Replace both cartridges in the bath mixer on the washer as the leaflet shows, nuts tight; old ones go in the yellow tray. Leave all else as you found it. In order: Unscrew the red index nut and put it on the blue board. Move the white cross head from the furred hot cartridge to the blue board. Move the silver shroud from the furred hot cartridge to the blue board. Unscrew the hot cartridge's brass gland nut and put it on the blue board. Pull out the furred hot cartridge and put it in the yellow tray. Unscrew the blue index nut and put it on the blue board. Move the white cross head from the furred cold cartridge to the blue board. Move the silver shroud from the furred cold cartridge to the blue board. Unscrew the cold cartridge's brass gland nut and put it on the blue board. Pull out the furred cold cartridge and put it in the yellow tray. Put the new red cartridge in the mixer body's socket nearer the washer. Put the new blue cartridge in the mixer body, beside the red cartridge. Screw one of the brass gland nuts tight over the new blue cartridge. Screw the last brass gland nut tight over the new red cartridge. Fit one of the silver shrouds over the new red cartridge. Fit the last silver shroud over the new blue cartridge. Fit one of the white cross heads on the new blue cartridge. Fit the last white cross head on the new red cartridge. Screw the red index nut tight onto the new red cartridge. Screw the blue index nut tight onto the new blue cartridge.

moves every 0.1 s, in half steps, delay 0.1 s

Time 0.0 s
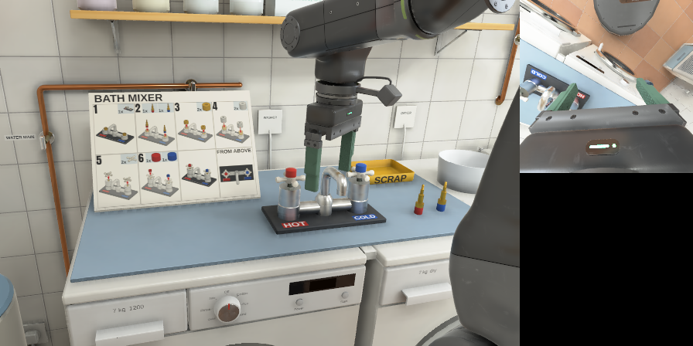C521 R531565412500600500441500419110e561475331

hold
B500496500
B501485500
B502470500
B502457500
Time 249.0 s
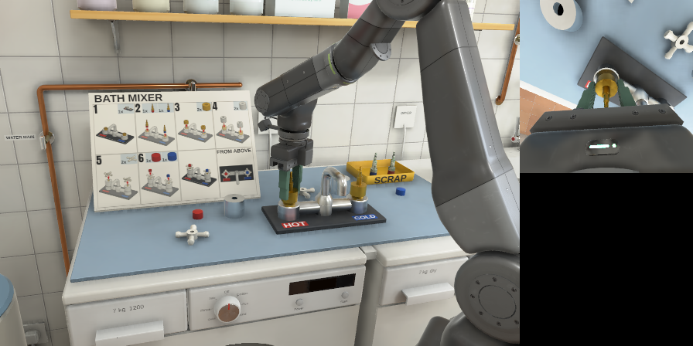C521 R520600473500600500561500579039e556488406

R501498498500500500519
hold
hold
hold
R501494498
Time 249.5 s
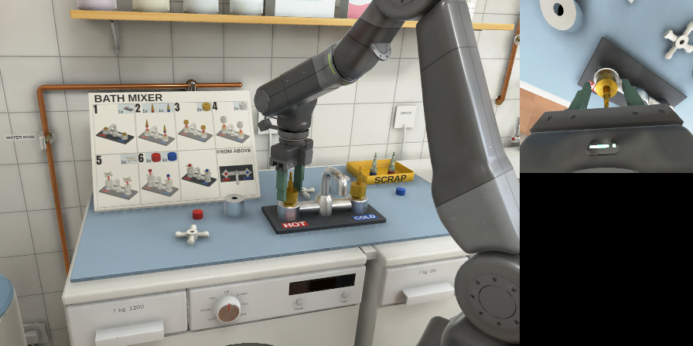C521 R520600473500600500561500579058e556488406

R501472498
R501448498
R502432499
R501430498
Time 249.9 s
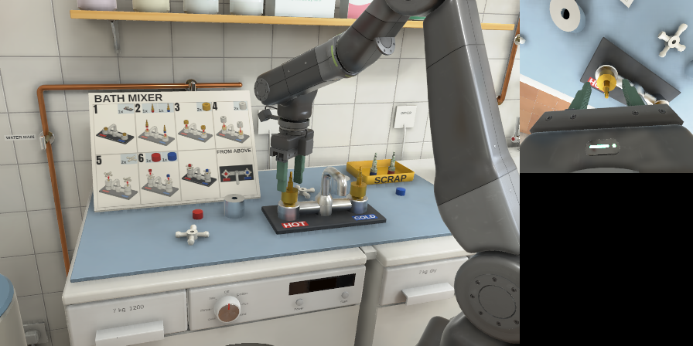C521 R520590473500600500561500579058e559485402

R494440498500492500500
R485458500500482500512
R457476506500466500500
R428494512500448500500
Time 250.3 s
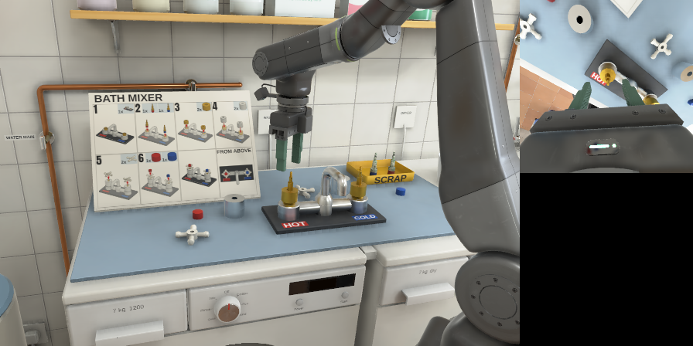C521 R515580474500600500548500588058e559485401

R415512515500438500500
R413524514500434500500
R419538514500430500500
R428552512500430500500
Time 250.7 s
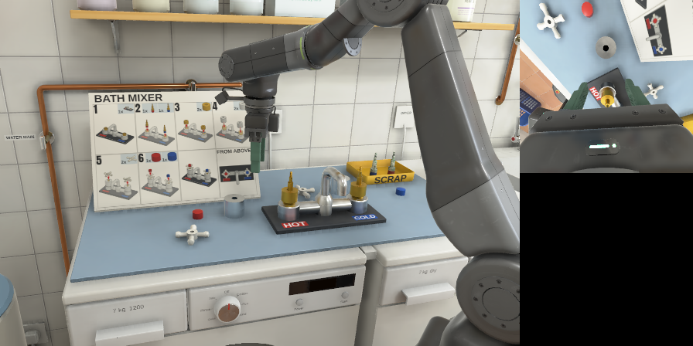C521 R496585478501600500499500600070e546492408

R448560508499432502500
R465560505499434502500
R483548501501442502500
R494536500501454502500
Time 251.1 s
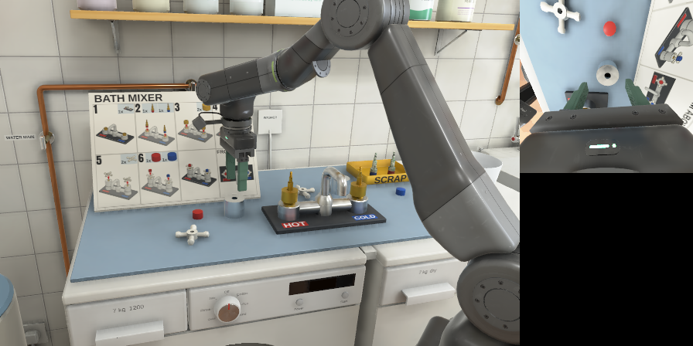C521 R487598479500600500452500588070e538499412

R501518498500474500500
R501504498500492500500
R501498498
hold
